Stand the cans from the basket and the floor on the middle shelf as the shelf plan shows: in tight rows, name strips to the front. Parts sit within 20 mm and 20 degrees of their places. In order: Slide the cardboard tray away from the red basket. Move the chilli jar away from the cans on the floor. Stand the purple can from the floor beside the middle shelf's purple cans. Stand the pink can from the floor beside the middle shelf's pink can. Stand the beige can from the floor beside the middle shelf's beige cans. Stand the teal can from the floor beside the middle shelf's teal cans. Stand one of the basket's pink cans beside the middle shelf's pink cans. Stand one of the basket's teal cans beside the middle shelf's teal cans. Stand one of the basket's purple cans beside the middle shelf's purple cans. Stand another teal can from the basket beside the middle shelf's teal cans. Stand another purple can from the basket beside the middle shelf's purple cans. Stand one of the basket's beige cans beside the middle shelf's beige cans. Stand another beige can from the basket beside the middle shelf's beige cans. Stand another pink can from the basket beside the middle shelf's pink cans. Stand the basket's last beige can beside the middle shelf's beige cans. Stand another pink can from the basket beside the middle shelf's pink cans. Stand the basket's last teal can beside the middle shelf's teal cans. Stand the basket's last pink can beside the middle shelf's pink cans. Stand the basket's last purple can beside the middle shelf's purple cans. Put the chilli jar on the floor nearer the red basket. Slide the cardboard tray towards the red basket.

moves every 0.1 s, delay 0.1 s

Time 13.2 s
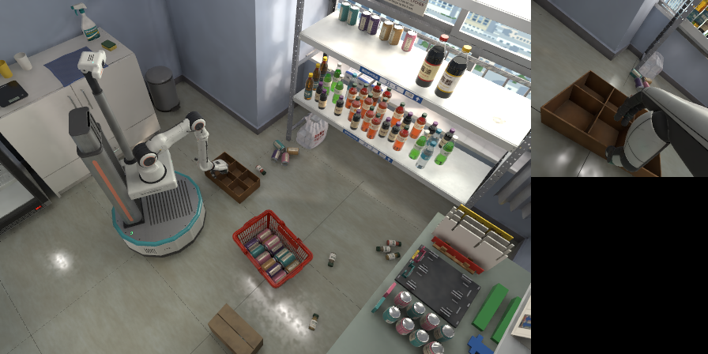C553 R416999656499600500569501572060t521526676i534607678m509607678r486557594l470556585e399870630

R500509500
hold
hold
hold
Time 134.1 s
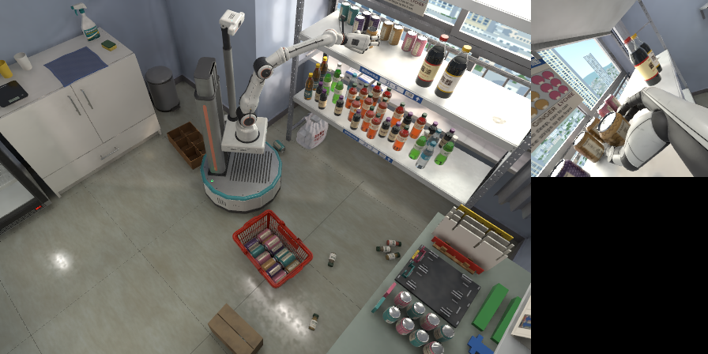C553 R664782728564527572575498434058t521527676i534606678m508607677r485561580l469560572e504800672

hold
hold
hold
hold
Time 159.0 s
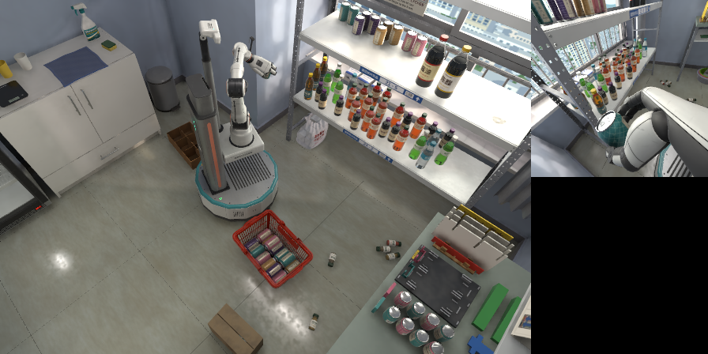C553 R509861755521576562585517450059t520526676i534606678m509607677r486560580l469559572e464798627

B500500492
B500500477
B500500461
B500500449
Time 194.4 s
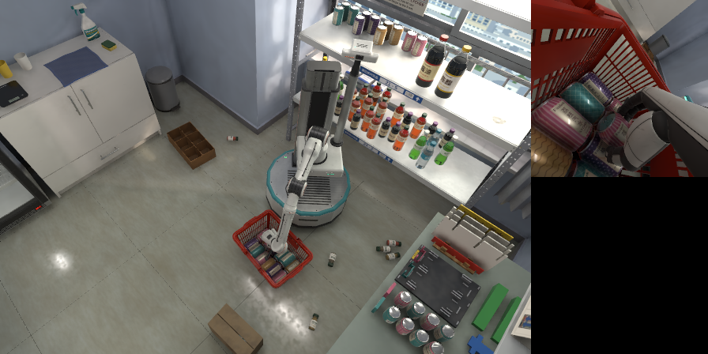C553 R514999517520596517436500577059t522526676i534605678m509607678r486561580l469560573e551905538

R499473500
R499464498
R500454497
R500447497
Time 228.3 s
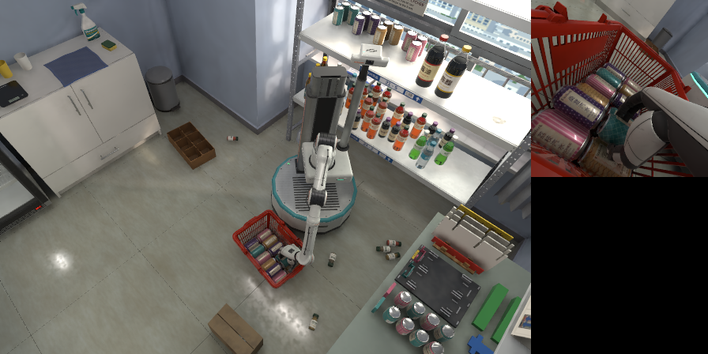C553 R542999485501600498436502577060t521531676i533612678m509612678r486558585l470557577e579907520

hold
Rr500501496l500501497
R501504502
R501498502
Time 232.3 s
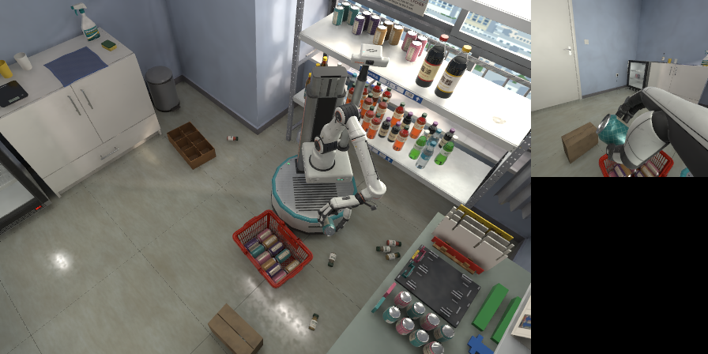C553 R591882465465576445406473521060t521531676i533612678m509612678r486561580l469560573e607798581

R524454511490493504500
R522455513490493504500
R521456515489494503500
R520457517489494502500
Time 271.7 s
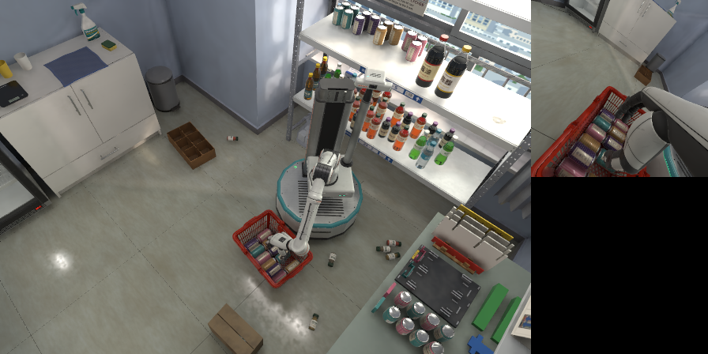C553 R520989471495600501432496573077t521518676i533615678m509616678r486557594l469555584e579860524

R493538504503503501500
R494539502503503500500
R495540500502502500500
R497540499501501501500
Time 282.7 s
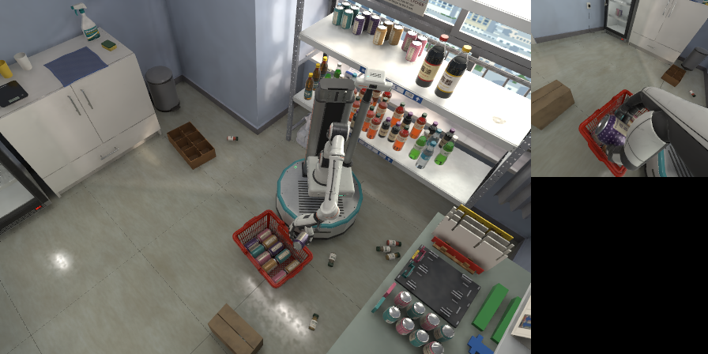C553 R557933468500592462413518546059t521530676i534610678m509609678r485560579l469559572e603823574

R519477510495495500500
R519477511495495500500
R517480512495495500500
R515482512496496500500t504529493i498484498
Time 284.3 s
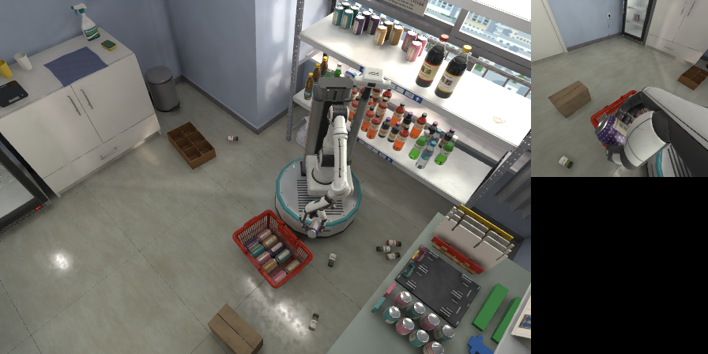C553 R573919479506587451407522528059t522530676i534610678m509609678r485560579l469559572e602821603

B468476539
B463472546
B460469551
B456466557
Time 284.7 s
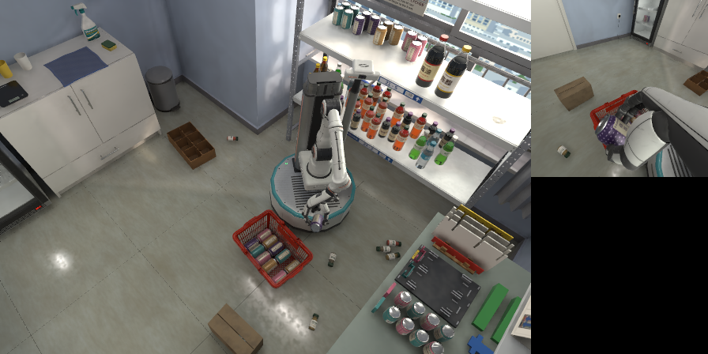C553 R579919490513587452404522516059t522530676i534610678m509609678r485560579l469559572e591821618

B453463561
B450461565
B447458569
B445456571
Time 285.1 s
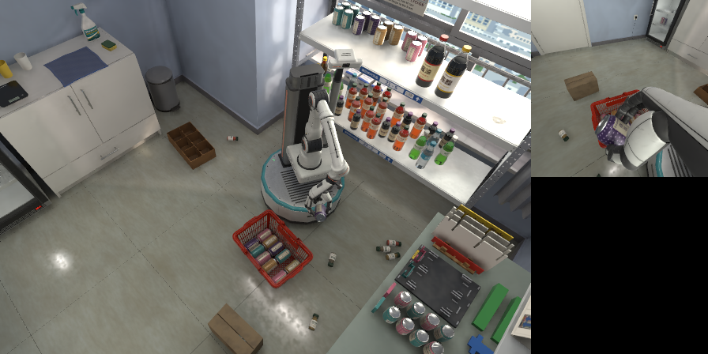C553 R585919509521587456403522497059t522530676i534610678m509609678r485560579l469559572e572821637

B445456571
B445456572
B444456572
B445457571
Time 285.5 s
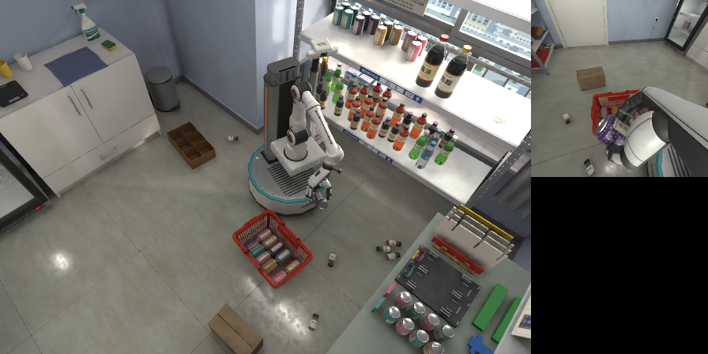C553 R588919530530587461406522476059t522530676i534610678m509609678r485560579l469559572e547821652

B447458569
B449459566
B453462561
B455465558
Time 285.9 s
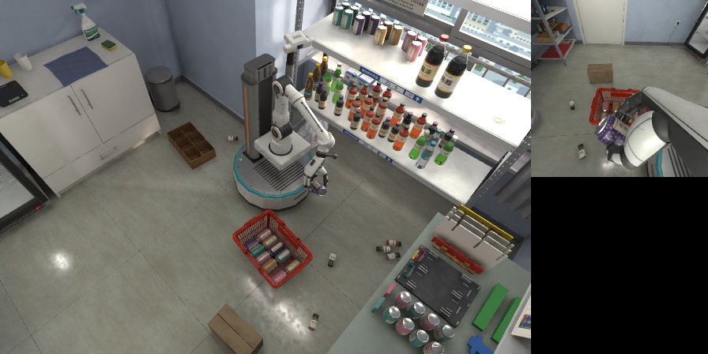C553 R586919551538587468413522457059t522530676i534610678m509609678r485560579l469559572e521821662

B458468553
R500499500 B463472547
B468476542
B474480534
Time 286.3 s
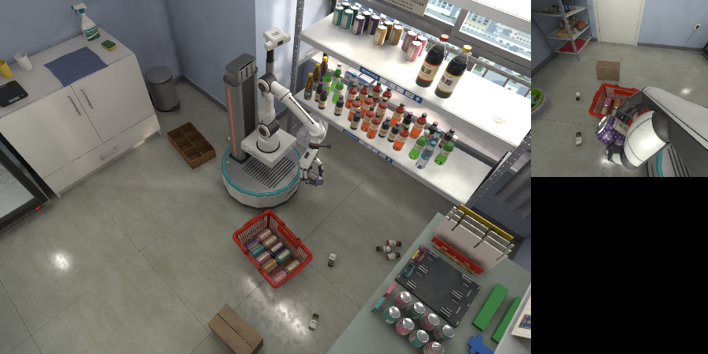C553 R581919566543587475420522444059t522530676i534610678m509609678r485560579l469559572e501821666

B479484527
B484488520
B490494512
hold
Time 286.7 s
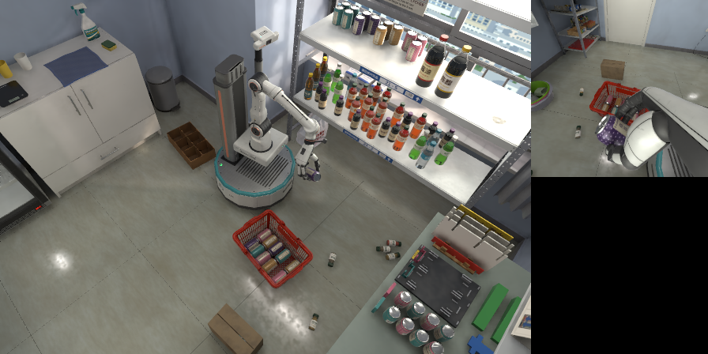C553 R578919573544587478425523438059t522530676i534610678m509609678r485560579l469559572e493821666

hold
hold
hold
Rt502529493m499487496
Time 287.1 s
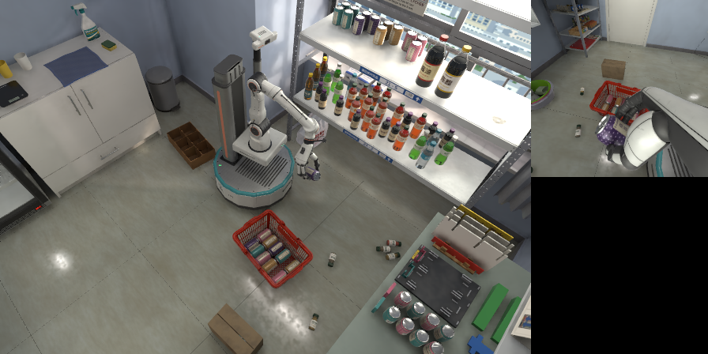C553 R578919574544587478425522438059t522530676i534610678m509609678r485560579l469559572e493821666

hold
hold
R506494501499498499500
R514490501498497498500
R520486499498496497500
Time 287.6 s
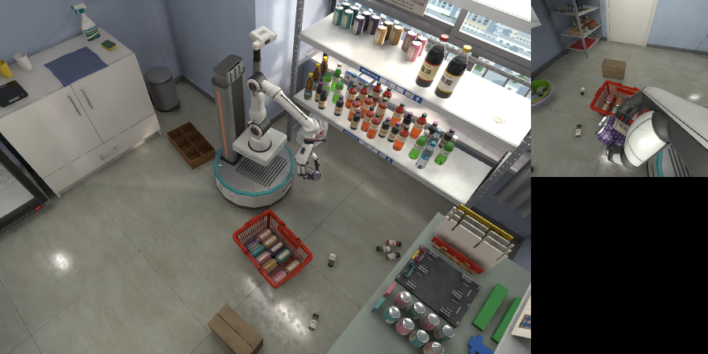C553 R580917574546586478427523436059t521530676i533610678m508609678r485560579l469559572e493821666

R523485496498495496500
R524484495498494495500
R524484495497494495500
R525481495497494495500
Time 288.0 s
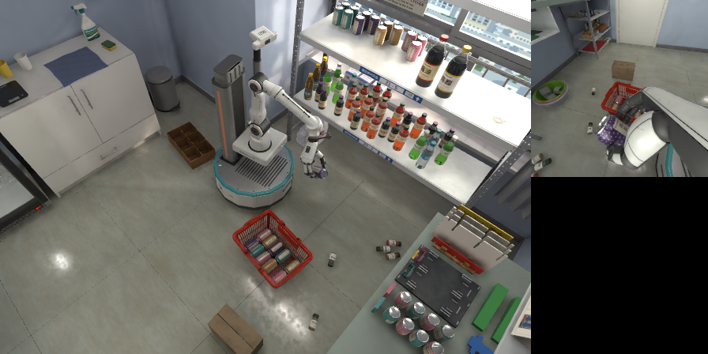C553 R591911572552583479433524430059t521530676i533610678m508609678r485560579l469559572e495821665

R526479497497494494500
R526477500497493494500
R528475503497493494500
R529472506497492493500
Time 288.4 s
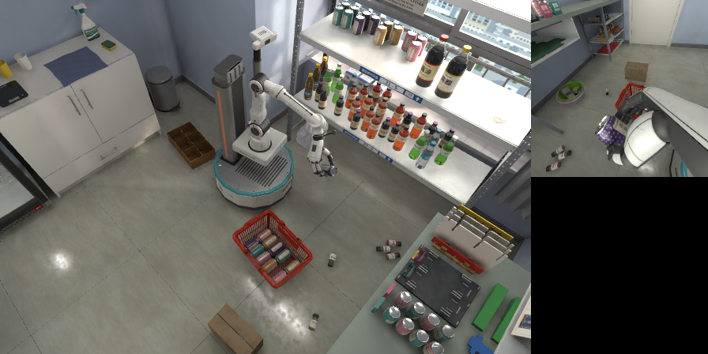C553 R604902571560577481442526422059t521530676i533610678m508609678r485560579l469559572e496821664

R529470509496492493500
R529467514496491493500
R529465518496491492500
R528464520496490492500
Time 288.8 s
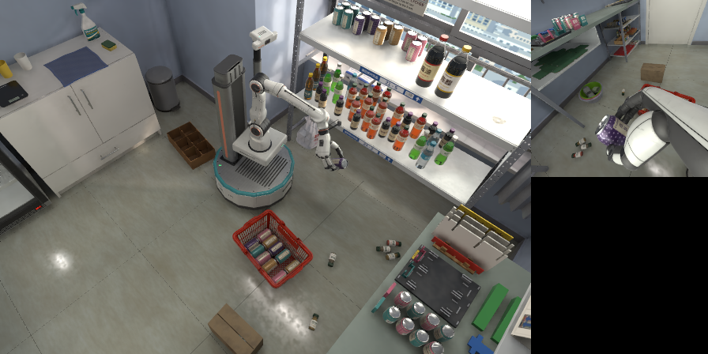C553 R617889576569570485455526415059t521530676i533610678m508609678r485560579l469559572e495821665

R527463524496490492500
R524462526496491492500
R523462528496490492500
R521463530497490492500
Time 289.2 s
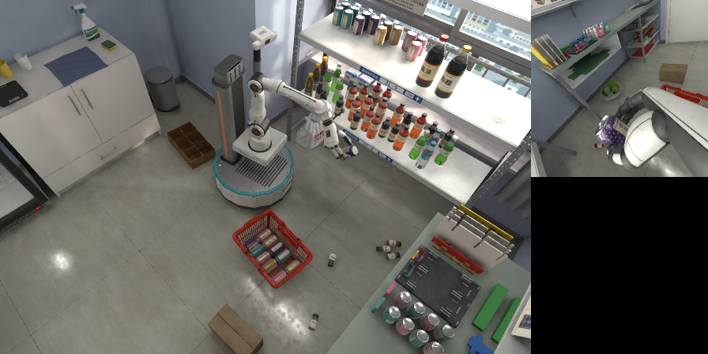C553 R630872588579561491470524408059t521530676i533610678m508609677r485560579l469559572e492821666

R519463531497491492500
R516463532497491493500
R515462534497490493500
R512462536498490492500
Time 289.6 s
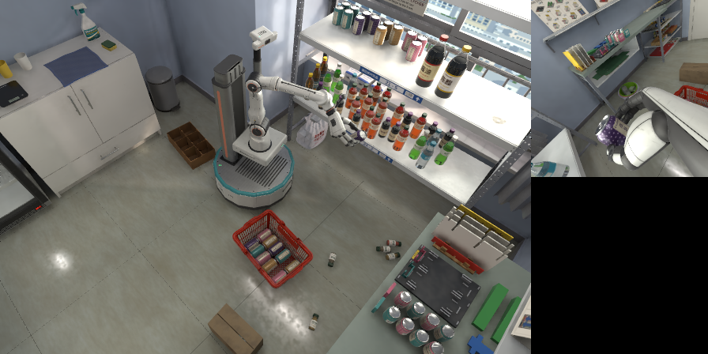C553 R639856602585553499486521403059t521530676i533610678m508609677r485560579l469559572e488821667

R510464536498491492500
R508464537498491492500
R506464537498491493500t504529493m500488497
R504464537498491493500
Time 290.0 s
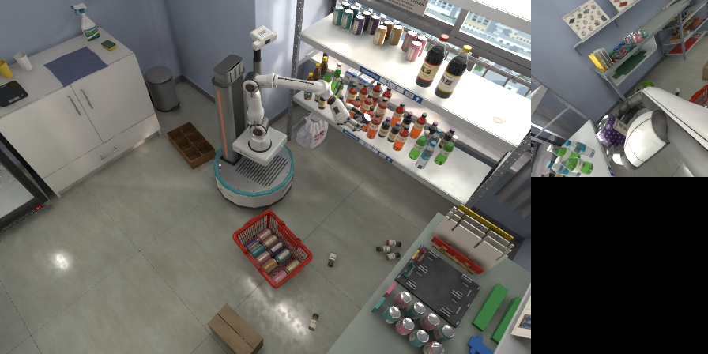C553 R644840619590543509500519402059t521530676i533609678m508609677r485560579l469559572e483821667

R503464538498490492500
R500465539498490492500
R498466539499491493500
R496465539499491493500
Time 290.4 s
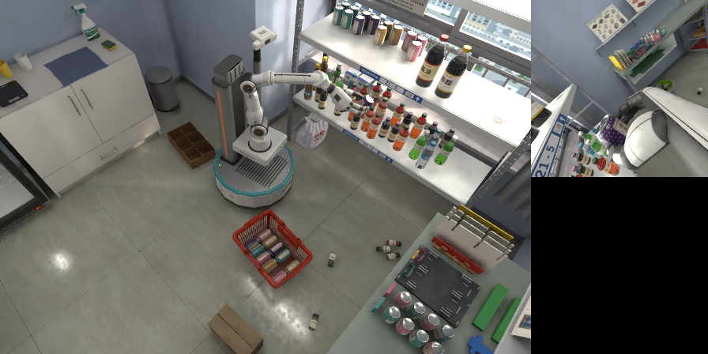C553 R645824637592534519515514402059t521530676i533610678m508609677r485560579l469559572e478822666

R494466539499491493500
R492467539499491493500
R490467539499490493500
R488467538500490493500
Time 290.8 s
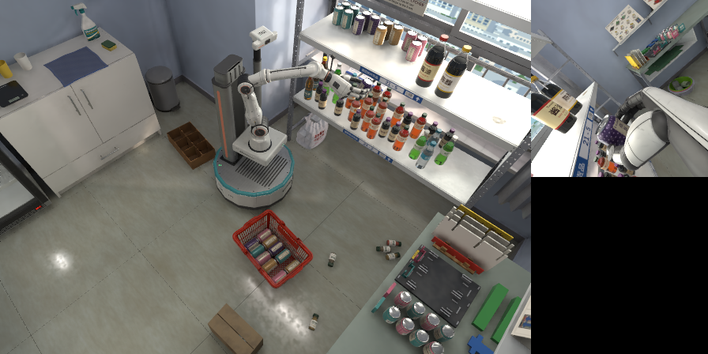C553 R643809655592525530529510405059t521530676i533610678m508610677r485560579l469559572e473823663

R486467538500491492500
R485468538500491492500
R483469538501491493500
R481469538501490493500
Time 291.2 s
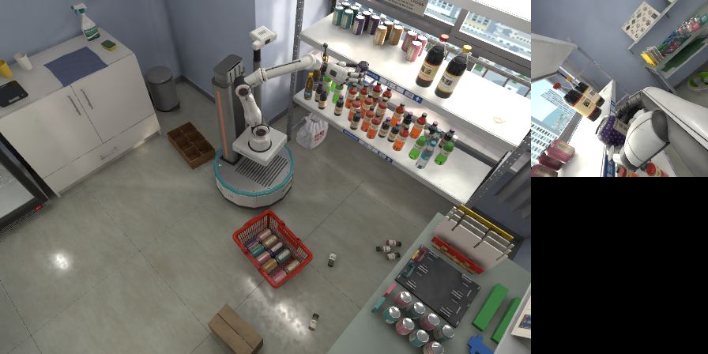C553 R637795672590515542541506409059t521530676i533610678m508610677r485560579l469559572e469825660

R479469537501490493500
R479471536501490493500
R479472536501490493500
R483477534501492494500
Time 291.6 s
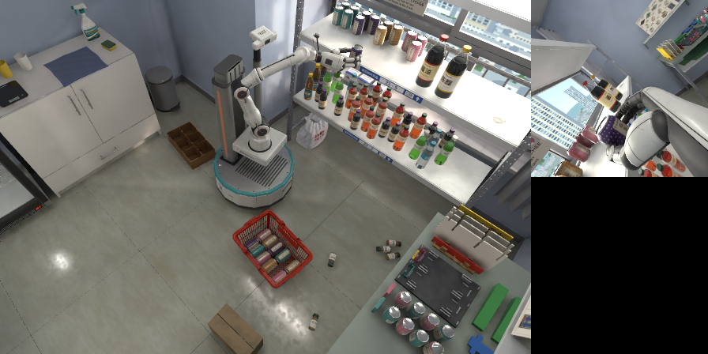C553 R628781690584506554554502416059t521530676i533609678m508609677r485560579l469559572e467826655

R491484532501493496500
R506499529501495498500
R519513526
R520518519
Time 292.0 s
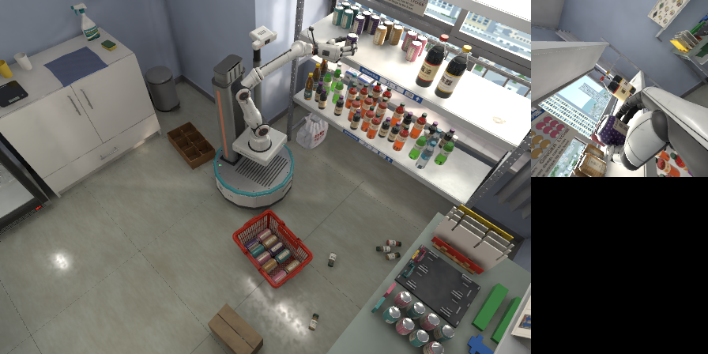C553 R627777704580502560560500420059t521530676i533610678m508609677r485560579l469559572e472825653

R512514511
R504506504
hold
Rt505529493i499483497
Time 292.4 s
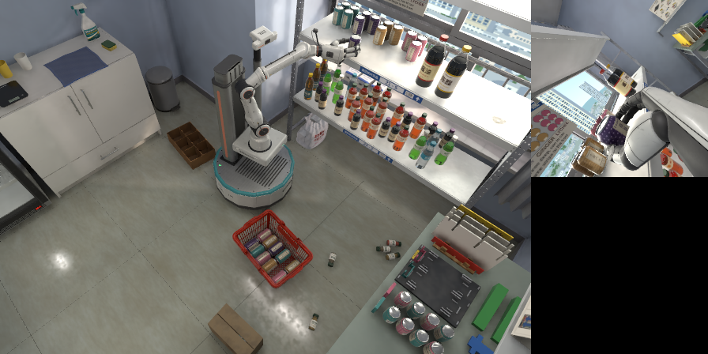C553 R632783708580501560560500420059t521530676i533609678m508609677r485560579l469559572e474824654

hold
R499499499
hold
R500501503500501499500
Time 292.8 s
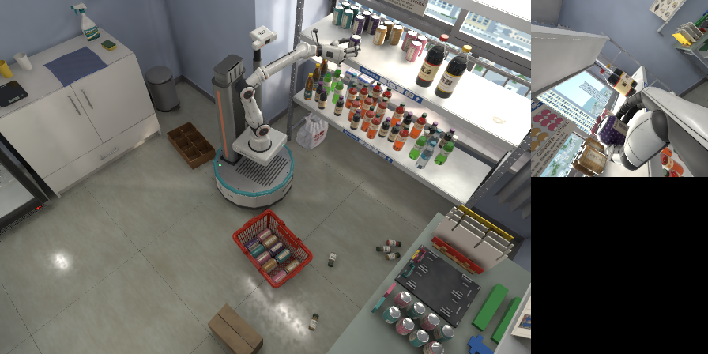C553 R632783708580501560560500420059t521530676i533609678m509609677r485560579l469559572e474824654

R502503511501502500500
R505507519501504501500
R506508525501505500500
R505508526501504500500
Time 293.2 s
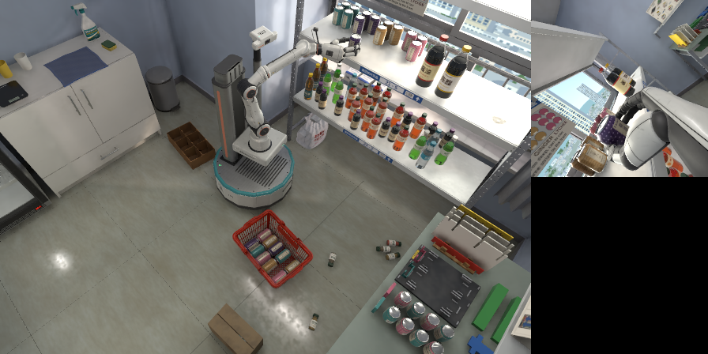C553 R634786716583501556556501417059t521530676i533609678m509609677r485560579l469559572e480822654

R504507524501503500500
R504506518501503500500
R504506513
R503506509500501500500
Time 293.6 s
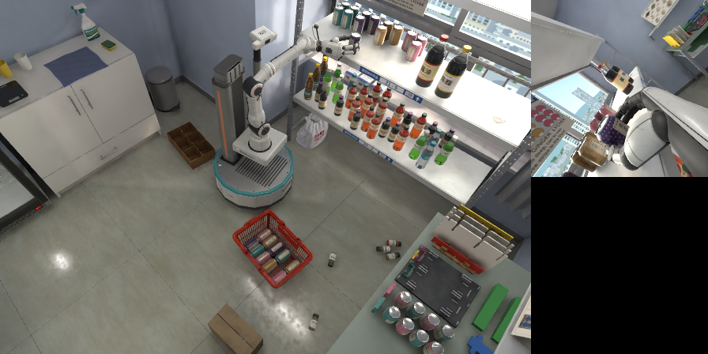C553 R636789724586501552552502414059t521530676i533609678m509609677r485560579l469559572e487821657

R501506505
R501507503
R501506500
R501504500
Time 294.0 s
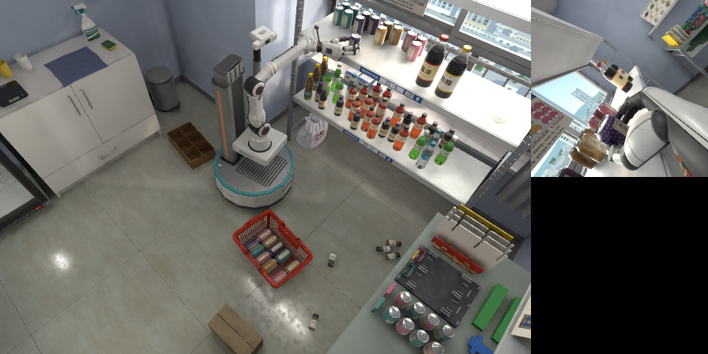C553 R637792726586501551551502414059t522529676i534609678m509609677r485560579l469559572e488821658

hold
hold
hold
R500502499t502522496i498488498m500491499
R500501499t501507499i499496500m500497500
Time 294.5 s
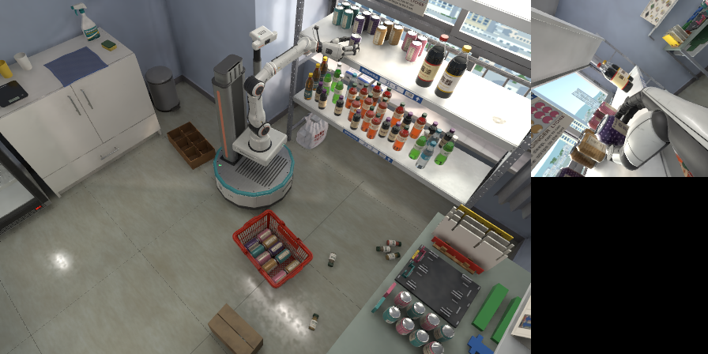C553 R637792726586501551551502414059t523529676i534609678m509609677r485560579l469559572e488821658

Rt500499500i500501500m500501500
Rt500499500
Rt500499500i500502500m500502500
R500499499t500499500i500503500m500502500
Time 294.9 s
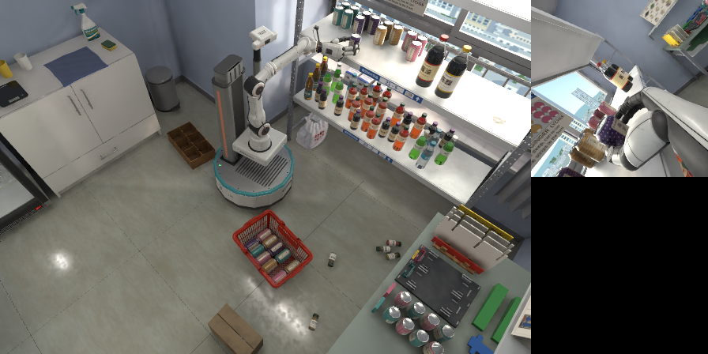C553 R637793726586501551551502414063t523527677i534611678m509611678r485560579l469559572e488821658

R500498499t500493500i500506500m500506500r500499502l500499502
R498497498t499491500i500504500r501496504
R492499494i500501500m500502500r500498508l501497507
R485500490t499497500m500498500r500499506l501499504
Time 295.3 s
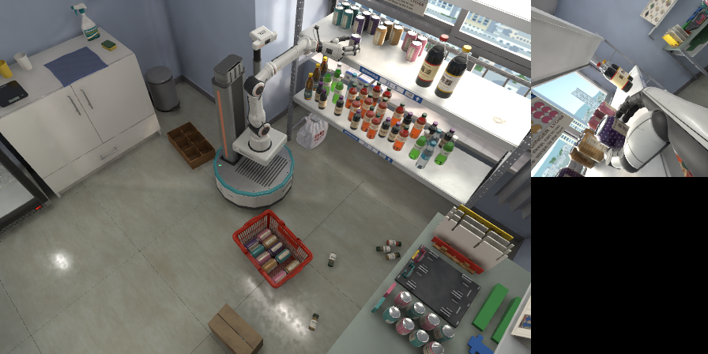C553 R636792725586501551551502414076t522519677i534615678m509616678r486557584l469558575e487821657

R483500488499498501500r500500504l501498508
R485500487497495503500t500504500i500497500m500498500r500499507l501499507
R492500489496493505500t500510500i500492500m500493500
R498500491496492506500t500512500i500488500m500488500
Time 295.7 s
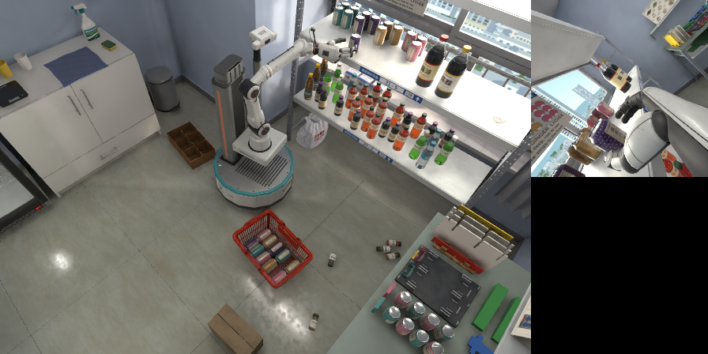C553 R630793721582506557557501418069t522522677i534612678m509613678r486557592l470556584e480823652

R501500494496493505500t500511500i500488500m500488500
R501498494496493504500t500501500i500498500m500499500
R501499494496493504500t500511498i499495499m499496499r500501498l500500497
R501499495497494504500t500501500i500497500m500497500r500501500l501500500
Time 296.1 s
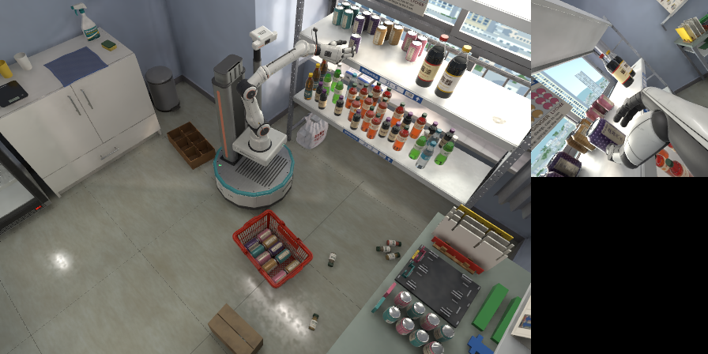C553 R630793719575515565565501424051t522531676i534603678m509604678r486557593l470556584e477823653

R502499496497494504500t500503500r500500501
R502499496496494503500t500505500i500497500m500497500r500500501l501500500
R503499496496494503500t501518496i499491498m500492497r500500496l500500496
R502499496497495503500t500499500i500501500m500500501r500500501l500499500
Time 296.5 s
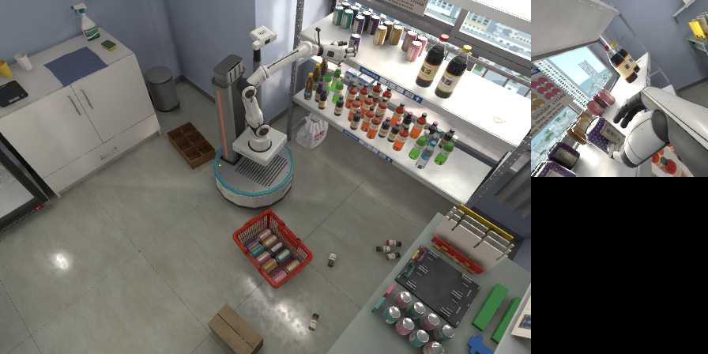C553 R631794718567523570572501431034t522541675i533596677m509597677r486557592l470556583e476823656

R502499496497495503500m500502501r500500501l500500502
R502498497496495502500
R504499498496494502500
R504500498496494503500
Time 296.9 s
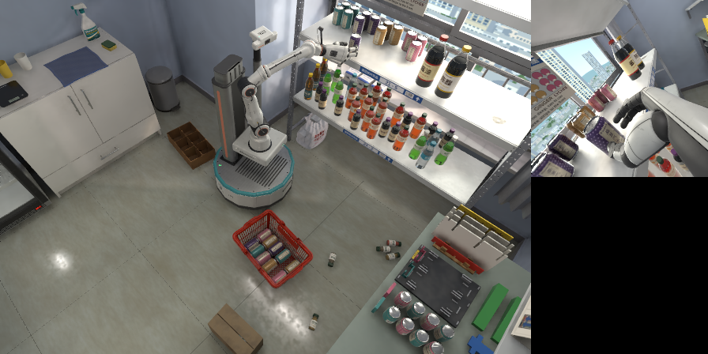C553 R632794718560529574578500437043t522534676i534599678m509599678r486557594l470556585e478822658

R504499498497494503500
R503498499497495502500
R504499502
R504499505
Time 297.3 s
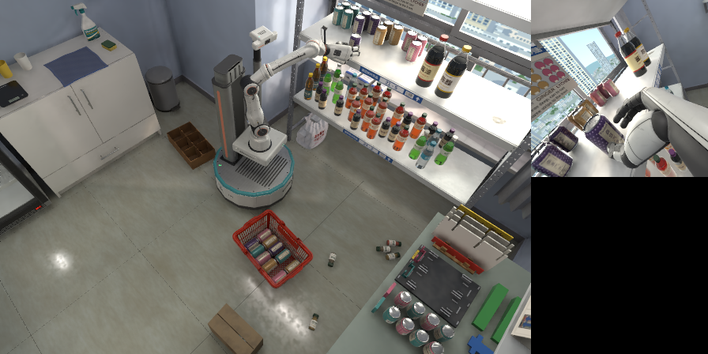C553 R634794718554534577582500442044t522534676i534599678m509599678r486557594l470556585e482822660

R505500507
R506500509
R507499511
R508499513i500499500
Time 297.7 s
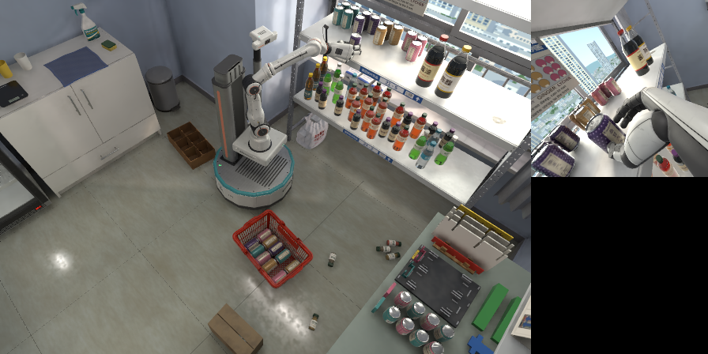C553 R637794722554534577582500442044t521534676i534600678m509599678r486557594l470556585e486821661

R510500515
R512499517
R513500519t500500501
R513500519
